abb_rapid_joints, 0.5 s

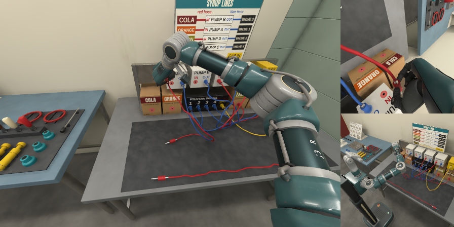R joints 100 28 -83 78 79 -69 -62, 701 -55 285, 70 -34 -63, 0 88 -47, 5, tips 15 33 107, 18 60 109, 6 45 62, -10 43 56, -22 42 51. Torso joints 599. Base. Head -6 41. Camera 137 -10 567, 75 -8 -66, -10 -99 0
MoveAbsJ [99.8,28.0,-82.9,78.5,79.1,-69.0,-61.9], vmax, fine, tool0;
g_MoveTo 4.9;
Set_thumb [15.2,32.7,106.8];
Set_index [18.0,60.3,109.4];
Set_middle [6.2,44.8,62.3];
Set_ring [-9.8,42.9,56.0];
Set_little [-21.9,41.8,50.6];
Set_torso [598.6];
Set_base [0.0,0.0,0.0];
Set_head [-5.9,41.0];

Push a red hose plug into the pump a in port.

MoveAbsJ [99.8,27.3,-83.3,76.5,79.3,-68.2,-63.1], vmax, fine, tool0;
g_MoveTo 0.0;
Set_thumb [19.4,55.8,91.5];
Set_index [23.1,36.8,92.0];
Set_ring [-9.9,42.7,55.9];
Set_little [-21.5,41.8,50.5];
Set_base [0.0,-0.1,0.0];
Set_head [-5.9,41.1];
